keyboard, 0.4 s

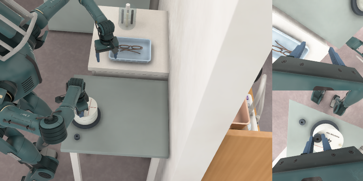R -168 1421 918, 1 100 1, -51 0 86, 26. L -57 1378 1226, 1 100 1, -95 1 -32, 80. Base. Camera 2347, 5 80 60, 100 -7 0

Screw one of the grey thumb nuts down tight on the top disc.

R> i1 e50 x6
